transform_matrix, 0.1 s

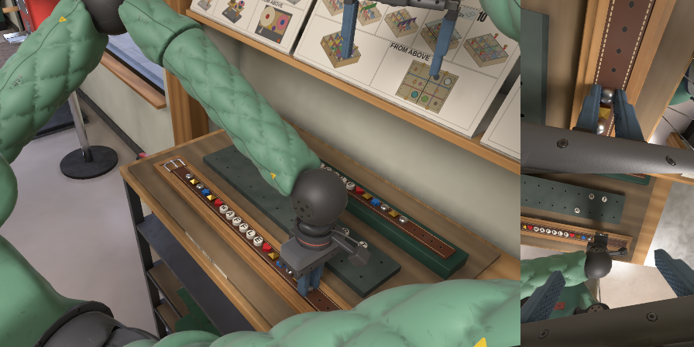R 509 -389 460, 0 0 -100, 0 -100 0, 110. L 423 -339 46, 0 0 -100, -92 40 0, 17. Camera -80 -501 683, 71 37 -59, 47 -88 1
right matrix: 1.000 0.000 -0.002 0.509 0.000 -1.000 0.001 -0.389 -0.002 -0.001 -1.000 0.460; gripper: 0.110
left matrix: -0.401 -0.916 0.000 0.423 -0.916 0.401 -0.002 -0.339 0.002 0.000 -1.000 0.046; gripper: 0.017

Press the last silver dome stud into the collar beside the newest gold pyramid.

right matrix: 1.000 0.000 -0.001 0.509 0.000 -1.000 0.001 -0.389 -0.001 -0.001 -1.000 0.460
left matrix: -0.401 -0.916 0.000 0.424 -0.916 0.401 -0.001 -0.339 0.001 0.000 -1.000 0.039; gripper: 0.000
